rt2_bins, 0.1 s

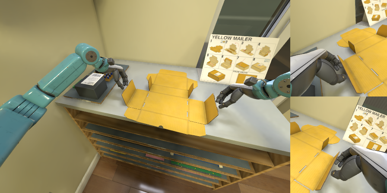R 576 -219 964, -9 38 -92, 99 -5 -12, 21, tips 15 28 125, 22 63 125, 4 65 125. L 593 246 964, -12 -36 -92, -99 3 12, 22, tips 15 -28 124, 22 -64 125, 4 -66 125. Base. Head 14 43. Camera 168 21 1315, 71 18 -68, 25 -97 0

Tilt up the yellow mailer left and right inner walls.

0 128 135 128 128 128 131 188 128 126 127 128 130 127 128 129 128 128 122 128 127 127 127 185 127 130 128 128 126 128 128 126 128 128 128 128 128 128
